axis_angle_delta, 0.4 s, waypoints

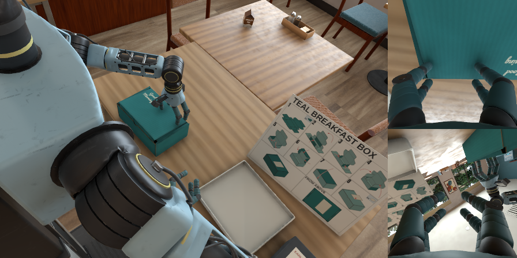R 311 -136 139, 90 43 -6, -37 84 39, 28, tips 18 -21 131, 19 23 131, -19 23 131, -19 -21 131. L 464 127 106, 7 -1 -100, -3 100 -1, 75, tips 19 47 131, 19 -44 132, -19 -48 131, -19 48 131. Base. Camera 22 -367 899, 46 39 -80, 75 -65 11

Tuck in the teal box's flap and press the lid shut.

right position: -1.2 -14.1 0.5; rotation: 0.76 0.40 -0.51 30.0; gripper: 2.6; thumb: 0.0 0.1 -0.1; index: 0.0 -0.2 0.0; middle: 0.0 -0.1 -0.1; ring: 0.0 0.0 0.0
left position: -0.2 -0.1 -1.1; rotation: 0.62 -0.77 -0.13 0.8; gripper: 8.4; thumb: 0.0 0.0 0.0; index: 0.0 -0.8 -0.1; middle: 0.0 0.0 0.0; ring: 0.0 0.0 0.0
base: 0.0 0.0 0.0
